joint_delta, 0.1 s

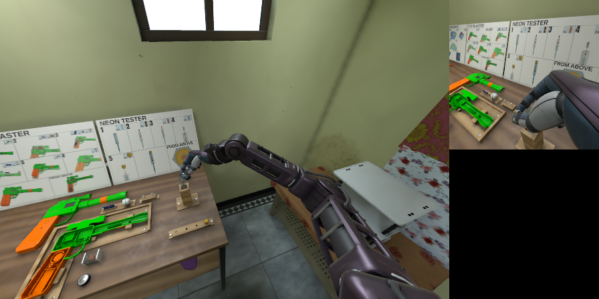R joints 63 32 -57 102 81 -54 50, 500 60 199, -32 67 -67, 91 43 0, 0, tips 13 31 105, 14 46 105, 6 36 58, -8 35 51, -18 34 46. Torso joints 605. Base. Camera 137 -16 560, 79 -13 -61, -16 -99 0

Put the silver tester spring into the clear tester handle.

R509480510410546495415500t501505498i501495498m500500500r500500500l500500500 B500500500
